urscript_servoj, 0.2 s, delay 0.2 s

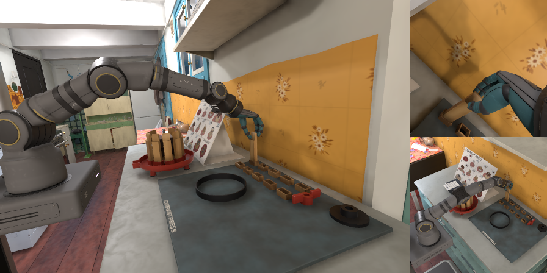R joints 18 58 32 55 -44 24 21, 741 -11 126, 23 0 -97, 97 0 23, 18, tips 12 24 105, 18 55 105, 3 55 106. Torso joints 561. Base. Camera 357 -641 282, 29 93 -20, 95 -31 -8
servoj([0.3158, 1.0118, 0.5565, 0.9666, -0.7744, 0.4214, 0.3623])
rq_move(198)
set_thumb([0.012, 0.024, 0.105])
set_index([0.018, 0.055, 0.105])
set_middle([0.003, 0.055, 0.106])
set_torso([0.561])
set_base([0.000, 0.000, 0.0000])

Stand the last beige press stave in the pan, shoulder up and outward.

rq_move(237)
set_thumb([0.013, 0.031, 0.104])
set_index([0.018, 0.049, 0.105])
set_middle([0.003, 0.048, 0.105])
